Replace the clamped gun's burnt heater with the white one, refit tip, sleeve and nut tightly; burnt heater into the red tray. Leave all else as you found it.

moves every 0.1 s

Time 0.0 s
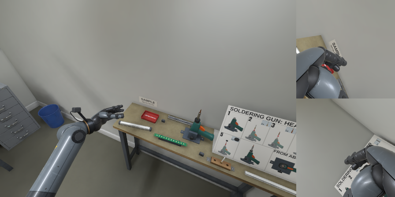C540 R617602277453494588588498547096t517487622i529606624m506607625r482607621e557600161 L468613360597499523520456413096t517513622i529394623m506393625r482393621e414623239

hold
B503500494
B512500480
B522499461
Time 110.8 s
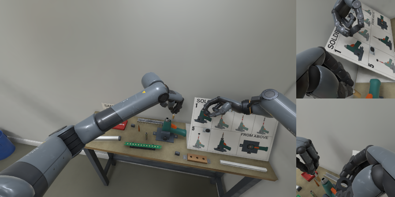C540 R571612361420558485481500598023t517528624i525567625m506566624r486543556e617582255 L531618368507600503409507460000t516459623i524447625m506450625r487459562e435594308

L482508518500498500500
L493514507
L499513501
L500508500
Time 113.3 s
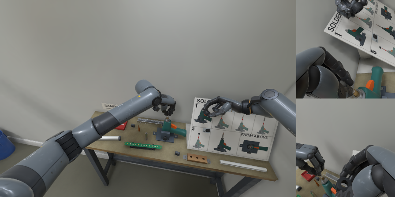C540 R571612361420558485481500598023t517528624i525567625m506566624r486543556e617582255 L526629373509600503410509458001t517462623i524443625m506446624r487459563e433597305

Lt500515500i501485499m500482500
Lm500490500
Li500497500m500496500
hold
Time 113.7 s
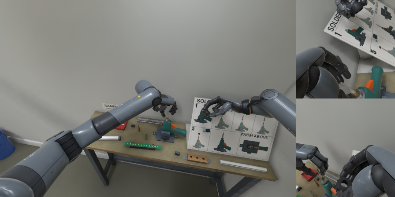C540 R571612361420558485481500598023t517528624i525567625m506566624r486543556e617582255 L526630373509600503410509458031t517476623i526429624m506429625r487460567e433597305

Lm500501500
hold
L500498500
L500494500
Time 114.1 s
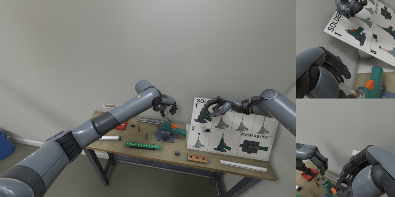C540 R571612361420558485481500598023t517528624i525567625m506566624r486543556e617582255 L526629373509600503410509458031t517477623i526430625m506430625r487460567e433597305

L499489500
L499486500
L500486500
L500489500
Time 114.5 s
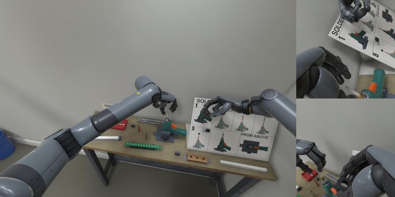C540 R571612361420558485481500598023t517528624i525567625m506566624r486543556e617582255 L526624373509600503410509458031t517477623i526430625m506430625r487460567e433595306

L500493500
hold
hold
hold
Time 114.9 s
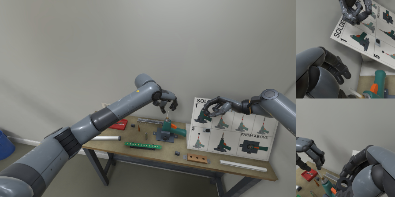C540 R571612361420558485481500598023t517528624i525567625m506566624r486543556e617582255 L526622373509600503410509458031t517477623i526430625m506430625r487460567e433595307

L500493499
L498488500
L485490503500499500500
L470498505500498500500t500498500i500502500m500503500
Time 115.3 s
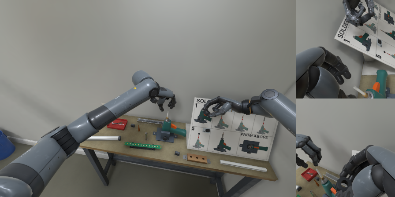C540 R571612361420558485481500598023t517528624i525567625m506566624r486543556e617582255 L522619374509600503410509457031t517477623i526430625m506430625r487460567e431594307

L459513508500497500500t500499500i500501500m500501500
R498500500 L454528509500496501500t500496500i500502500m500502500r500500498
L456539509500495501500i500503500m500502500r500499500
L460543508500495501500i500502500r500500499
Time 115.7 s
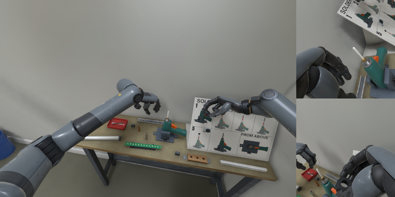C540 R571612361420558485481500598023t517528624i525567625m506566624r486543556e617582255 L504632377508600504413509451024t517473623i525433625m506433625r487459566e420597301

L461546507500495501500r500500501
R501500499 L461545508500495501500t500498500i500501500m500502500
L466541507500495500500t500497500i500502500r500500498e489506487
L473536505500496500500t500500501i500501500m500499500r500500501e492505490
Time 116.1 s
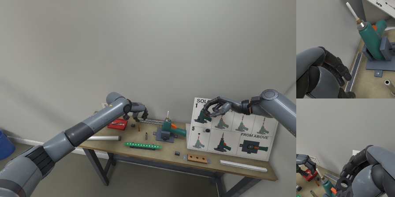C540 R571612360420558485481500598023t517528624i525567625m506566624r486543556e617582254 L488650381507600504417508445020t517471623i525434625m506435625r487460565e414601294

L484529503t500501500m500499500r500500501
L494522501i500499500
L499514500
L500508499500499500500
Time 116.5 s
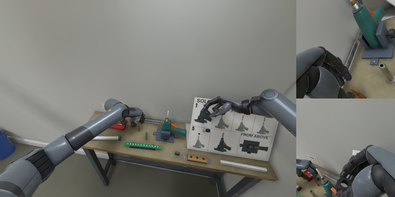C540 R571612360420558485481500598023t517528624i525567625m506566624r486543556e617582254 L485659381507600504417508444022t517472623i525434625m506434625r487460567e414603292

hold
hold
hold
hold
L500506501t500499500m500501500
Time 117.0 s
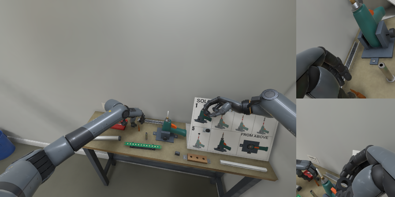C540 R571612360420558485481500598023t517528624i525567625m506566624r486543556e617582254 L485659381507600504418508443022t517472623i525434625m506434625r487460567e414603292

L500512501t500495499i500502499m500503499r500500499
L500516500t500499500i500501500m500501500r500500499
L500519500501500501500t500497500i500502500m500502500
L500519500t501494499i500503500m500503499r500500497
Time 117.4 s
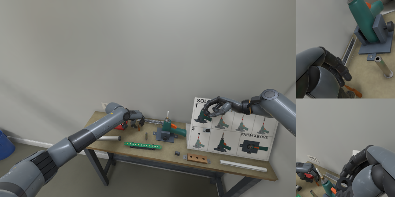C540 R571612360420558485481500598023t517528624i525567625m506566624r486543556e617582254 L485666381506600505418508443018t517470623i525435624m506436624r487460566e417605292

L500518500500500500500t500501500i500499500m500501500r500500501
L500513500i500500501m500499500
L500507500
L500503500i500501500
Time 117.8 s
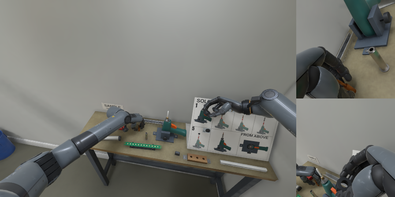C540 R571612360420558485481500598023t517528624i525567625m506566624r486543556e617582254 L485671381506600505418508443017t517470623i525435625m506436624r487460567e419606292

hold
hold
Lt500499501i500503500m500502501
Lt500496500i500505500m500504500
Lt500496500i500505500m500505500
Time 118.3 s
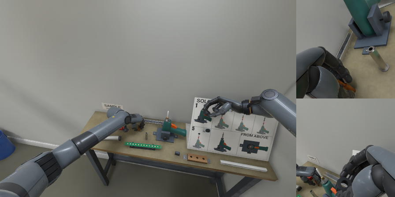C540 R571612360420558485481500598023t517528624i525567625m506566624r486543556e617582254 L485672381506600505418508443013t517469623i525440625m506439625r487460567e419606292

Lt500495500i499505500m500505500
Lt500496500i500505500m500505500
Lt500496500i499506500m500505500
Lt500496500i499506500m500505500
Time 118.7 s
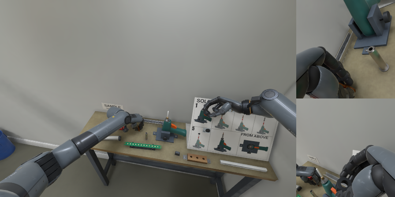C540 R571612361420558485481500598023t517528624i525567625m506566624r486543556e617582254 L485672381506600505418508443003t517464624i524445625m506444625r487460567e419606292

Lt500499500i500502500m500501500
Lt501495498i500502498m500501498r500500499
Lt501491497i500503498m500503498r500500497
Lt501489497i500504498m500504498
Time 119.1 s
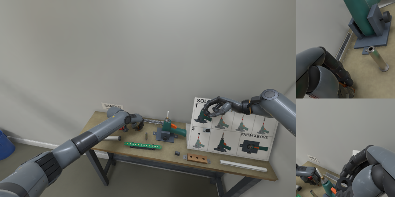C540 R571612360420558485481500598023t517528624i525567625m506566624r486543556e617582254 L485672381506600505418508443001t517463623i524446625m506445624r487460565e419606292

Lt501491497i500505498r500500497
Li500506498m500505498r500500497
Lr500500497
Lr500500497
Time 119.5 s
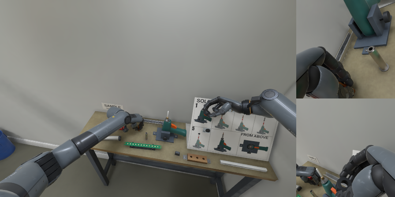C540 R571612361420558485481500598023t517528624i525567625m506566624r486543556e617582254 L485672381506600505418508443000t517462623i524447624m506445624r487459561e419606292

Lr500500497
L500495500
L500490500r500499497
L500484500
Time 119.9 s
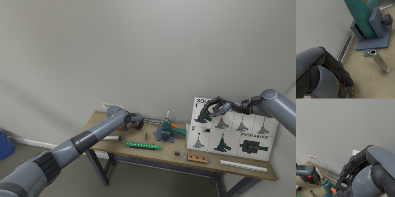C540 R571612360420558485481500598023t517528624i525567625m506566624r486543556e617582254 L485669381506600505418508444000t517462623i524447624m506445624r487459558e418606291

L500480499
L500475499r500499499
L502470499
L510462498500502500500
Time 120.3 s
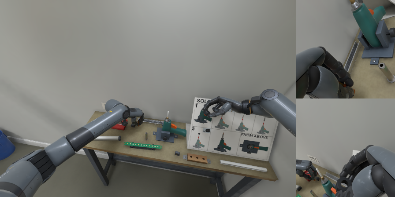C540 R571612360420558485481500598023t517528624i525567625m506566624r486543556e617582254 L486657381506600505418508444000t517462623i524447624m506445624r486458556e415604292

L520455496500503500500
L529450494500504500500
L534447493500504500500
L536447493499505500500
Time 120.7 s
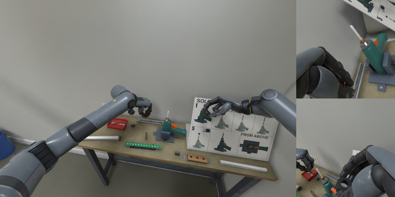C540 R571612361420558485481500598023t517528624i525567625m506566624r486543556e617582254 L499635379507600505415508449000t517462623i524447624m506445624r486458556e416599297

L536447493499505500500
L538448493500505500500
L540452492500505500500
L542467491500504500500
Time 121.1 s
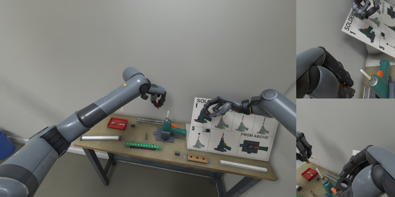C540 R571612360420558485481500598023t517528624i525567625m506566624r486543556e617582254 L516614375507600504411508455000t517462623i524447624m506445624r486458556e425592306

L543484491500503500500
L530502494499502500500
L514513497
R499499501 L503514499
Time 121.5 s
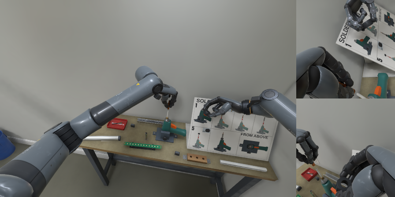C540 R571612361420558485481500598023t517528624i525567625m506566624r486543556e617582254 L526616373506600503410507457000t517462623i524447624m506445624r486458556e433591309

L499509500
L499504500501500499500
hold
Rt500515496i500493498 L501500500
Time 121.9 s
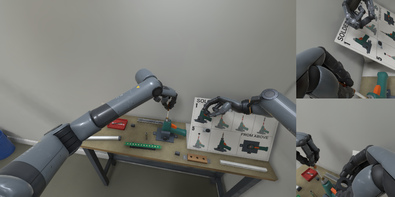C540 R571612361420558485481500598023t517528624i525567625m506566624r486543556e617582255 L526617373507600504410508457000t517462623i524447624m506445624r486458556e433592308

R500500499
hold
L500501500t500492497i500504498r500499500
R500500500 L501503499500501500500
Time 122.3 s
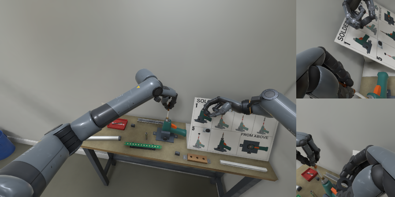C540 R571612361420558485481500598023t515528624i525567624m506567624r486543556e617582254 L527618373507600504410508457000t517462623i524447624m506445624r486457556e433592308

L501504499
Rt502515495i500493498 L500503500
L500502500
L500503500
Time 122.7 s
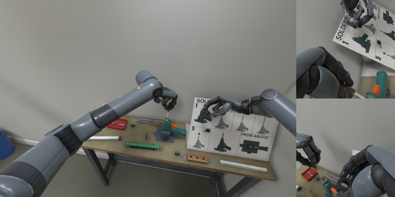C540 R571612361420558485481500598023t516528623i525567624m506567624r486543556e617582254 L527619373507600504410508458000t517462623i524447624m506445624r486457556e433593308

L500504500
L500505500
hold
hold
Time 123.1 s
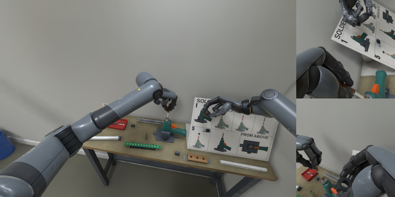C540 R571612361420558485481500598023t516528623i525567624m506567624r486543556e617582254 L527621373507600504410508458000t517462623i524447624m506445624r486457556e433594308

hold
L500503499
Rt503515496i500493498 L500507500
L500510500
L500510500
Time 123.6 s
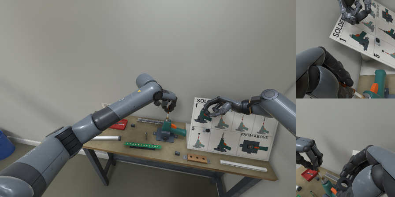C540 R571612361420558485481500598023t517528623i525567624m506566624r486543556e617582255 L527623373507600504410508458000t517462623i524447624m506445624r486457556e433594307

L500508500
L500505500t500494498i500503499m500504498
Lt500498500i500501500m500501500
Lt500501500i500499500m500499500
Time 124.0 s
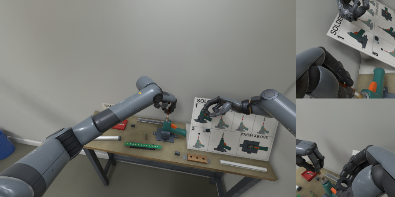C540 R571612361420558485481500598023t517528623i525567624m506566624r486543556e617582255 L527626373507600504410508458001t516463623i524446624m506445624r486457556e434595307

Lt500501500i500499500
Lt500501500i500498500m500498500
Lt500502500i500498500m500497500
Lt500506500i501492500m500492500r500501502
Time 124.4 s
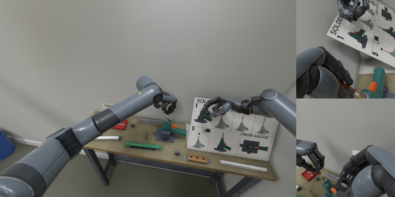C540 R571612361420558485481500598023t517528623i525567624m506566624r486543556e617582255 L527626373507600504410508458005t516465623i524444624m506442625r486457556e434595307

Lt500508500i501490500m500491500r500501505
Lt500506500r500501505
Lr500501505
Lr500501505
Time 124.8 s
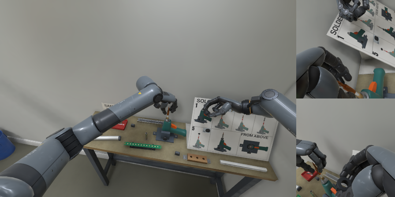C540 R571612361420558485481500598023t517528623i525567624m506566624r486543556e617582255 L527626373507600504410508458021t516472623i525435624m506434625r487458562e434595307

Li500499500r500501504
L500499500r500501503
L500494500
L500486500
